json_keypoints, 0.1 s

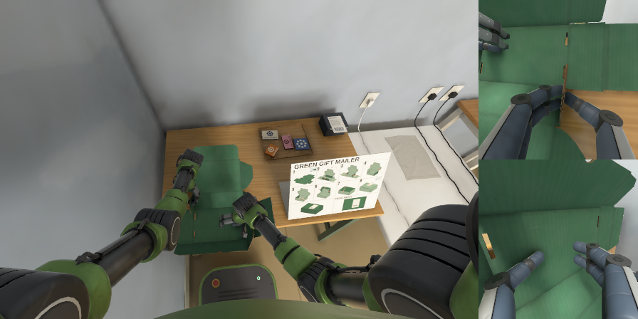R 356 15 34, 1 58 -82, 1 82 58, 44, tips 0 -30 144, 12 31 147, -12 31 147. L 462 168 68, -41 -16 -90, 3 98 -19, 0, tips 0 15 142, 12 1 143, -12 1 143. Base. Camera 95 -6 1023, 51 -5 -86, -10 -99 0
{"right": {"points": [355.2, -54.2, 132.3, 355.5, -11.0, 15.9, 356.1, 41.1, 52.7], "thumb": [0.0, -30.1, 144.4], "index": [11.5, 30.7, 146.7], "middle": [-11.5, 30.8, 146.7]}, "left": {"points": [511.5, 186.6, 175.4, 462.5, 177.4, 65.7, 461.8, 157.7, 69.5], "thumb": [0.0, 14.7, 141.7], "index": [11.5, 0.5, 142.6], "middle": [-11.5, 0.6, 142.8]}, "base": [0.0, 0.0, 0.000]}

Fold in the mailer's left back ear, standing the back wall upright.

{"right": {"points": [354.8, -55.6, 119.5, 354.9, -24.5, -6.3, 355.4, 54.5, 51.2], "thumb": [0.0, -63.0, 144.6], "index": [11.5, 30.7, 147.0], "middle": [-11.5, 31.1, 146.8]}, "left": {"points": [499.0, 187.1, 175.6, 454.3, 177.3, 64.2, 453.5, 157.7, 68.1], "thumb": [0.0, -4.6, 132.4], "index": [11.5, 15.3, 134.7], "middle": [-11.5, 15.4, 134.7]}}
